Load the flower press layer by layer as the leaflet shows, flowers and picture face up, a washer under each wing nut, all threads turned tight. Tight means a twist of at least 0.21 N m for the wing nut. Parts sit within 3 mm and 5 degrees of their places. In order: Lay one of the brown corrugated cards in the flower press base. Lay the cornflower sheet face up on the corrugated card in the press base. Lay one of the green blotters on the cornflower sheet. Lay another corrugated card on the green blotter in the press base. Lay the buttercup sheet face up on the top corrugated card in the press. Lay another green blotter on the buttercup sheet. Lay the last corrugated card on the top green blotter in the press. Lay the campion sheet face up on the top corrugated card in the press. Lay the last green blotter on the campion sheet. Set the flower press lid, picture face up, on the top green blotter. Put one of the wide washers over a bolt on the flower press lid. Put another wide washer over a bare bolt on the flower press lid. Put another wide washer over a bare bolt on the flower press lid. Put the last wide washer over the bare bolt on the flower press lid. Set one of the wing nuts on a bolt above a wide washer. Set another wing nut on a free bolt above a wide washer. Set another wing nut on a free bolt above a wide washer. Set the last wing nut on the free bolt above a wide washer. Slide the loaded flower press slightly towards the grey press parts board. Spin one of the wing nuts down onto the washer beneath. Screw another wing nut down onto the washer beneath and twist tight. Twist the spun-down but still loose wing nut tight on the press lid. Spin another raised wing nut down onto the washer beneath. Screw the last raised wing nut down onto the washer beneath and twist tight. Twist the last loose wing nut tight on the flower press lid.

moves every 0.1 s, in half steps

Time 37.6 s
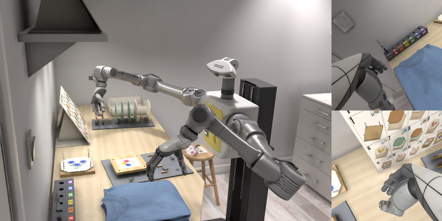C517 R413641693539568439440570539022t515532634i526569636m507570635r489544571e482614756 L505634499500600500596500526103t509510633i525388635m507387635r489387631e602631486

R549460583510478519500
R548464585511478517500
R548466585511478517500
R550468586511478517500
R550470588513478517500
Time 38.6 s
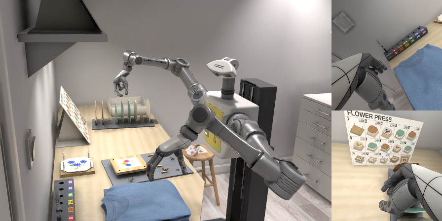C517 R439627742529591471409536519022t515532634i526569636m507570635r489544571e527591781 L505634500500600500596500526103t509510633i525388635m507387635r489387631e602631486

R548484587512478519500e597442501
R537494587512476519500e582458497
R524508587512474521500
R512524587513474522500
R501534587515472522500
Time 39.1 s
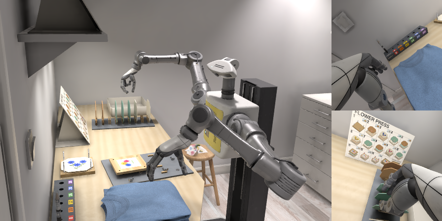C517 R445630766515598488401515499022t515532634i526569636m507570635r489544571e549580780 L505634499500600500596500526103t509510633i525388635m507387635r489387631e602631486

R493542587515470524500
R490552581513470524500
R492564565510476519500
R495568543509484512500
R497544520506492506500
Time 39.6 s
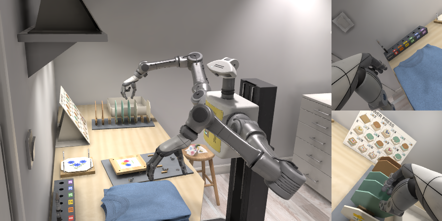C517 R442646784501600499402501479022t516532634i526569636m507570635r489544571e551581781 L505634500500600500596500526103t509510633i525388635m507387635r489387631e602631486

R501516504
hold
hold
hold
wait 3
R501498498
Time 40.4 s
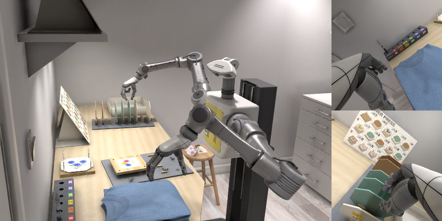C517 R441646784500600500402500478022t516532634i526569636m507570635r489544571e551581781 L505634500500600500596500526103t509510633i525388635m507387635r489387631e602631486

hold
hold
hold
R504522499t500502500i500496500m500497500
R504544499t501504500i500494500m500495500
R502536501i500494500m500495500
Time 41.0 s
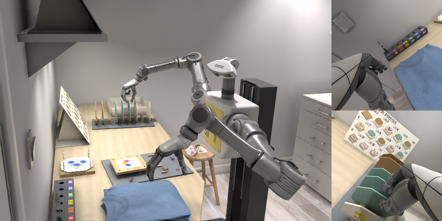C517 R442651784500600500402500478017t516534634i526566636m507567635r489544571e550581781 L505634499500600500596500526103t509510633i525388635m507387635r489387631e602631486

R502514501t500503500i500494499m500495500
Rt500503500i500494499m500495500
R504498501t500503500i500495500m500495500
R502498501t500503500i500496500m500495500
R503490499t501503500i500496500m500495500
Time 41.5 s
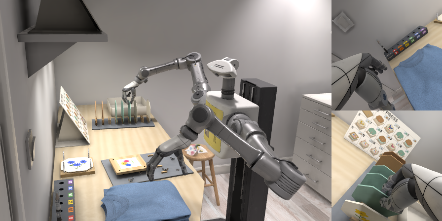C517 R442654784500600500402500479004t517539634i526558635m507559635r489544571e550582781 L505634499500600500596500526103t509510633i525388635m507387635r489387631e602631486

R502454494t501503500m500496500
R503418486t499500500i499500500m500499500
R512416455t500505499i499498499m500498499
R518430426t501510497i499496498m499496497r500500497
R521442410t501513496i499494498m499495497
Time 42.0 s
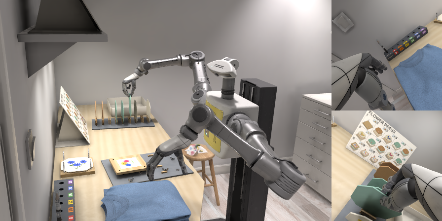C517 R443639777500600500402500479000t517540634i525556635m507556635r489544571e555578779 L505634500500600500596500526103t509510633i525388635m507387635r489387631e602631486

R520446407t501511496r500500497
R513454409497502497500t501512496i498493498m500494498r500500497
R505464408496506494500t501511496r500500497e484504503
R492480408493512489500t501511496r500501497
R480494408490518486500t501512496r500501497
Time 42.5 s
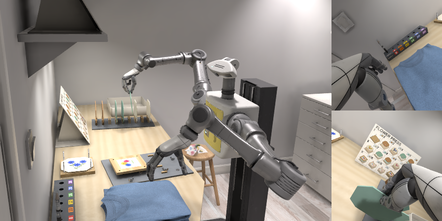C517 R446626749504600498401504484000t517541634i525555636m507555635r489544565e553577779 L505634499500600500596500526103t509510633i525388635m507387635r489387631e602631486

R467510408489522483500t501512496m499495497r500501497
R459520407488526481500t500512496r500501497
R454524407487530478500t500512496
R454524409485530478500t500512496m500496498r500501499
R456524408485528478500t500512496r500501499
